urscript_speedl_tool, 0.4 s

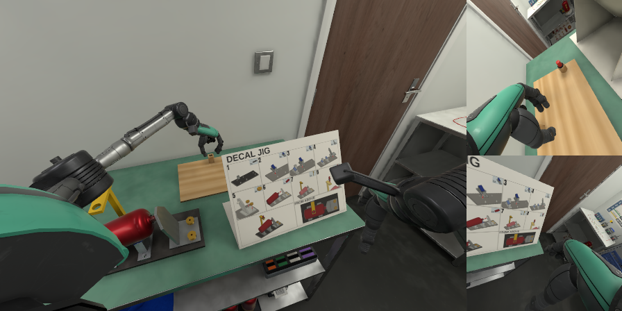R 265 348 225, 0 100 0, 50 0 87, 96, tips 15 -12 123, 21 106 124, 4 106 125, -13 107 122, -28 104 102. L -100 438 615, -3 100 3, -87 -1 -49, 37, tips 15 -21 124, 24 -73 125, 7 -73 126, -10 -40 66, -21 -39 59. Base. Head 30 34. Camera 584, -1 60 80, 100 2 0

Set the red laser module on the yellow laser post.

speedl(in_tool([0.000, 0.000, 0.000, 0.00, 0.00, 0.00]), a=5) # right
rq_move(0) # right
set_thumb([0.000, 0.000, 0.000]) # right
set_index([0.000, 0.000, 0.000]) # right
set_middle([0.000, 0.000, 0.000]) # right
set_ring([0.000, 0.000, 0.000]) # right
set_little([0.000, 0.000, 0.000]) # right
speedl(in_tool([0.068, -0.037, -0.028, 0.04, 0.05, 0.40]), a=5) # left
rq_move(157) # left
set_thumb([0.000, 0.000, 0.000]) # left
set_index([0.000, 0.000, 0.000]) # left
set_middle([0.000, 0.000, 0.000]) # left
set_ring([0.000, 0.000, 0.000]) # left
set_little([0.000, 0.000, 0.000]) # left
set_base([0.000, 0.000, 0.000])
set_head([0.00, 0.00])
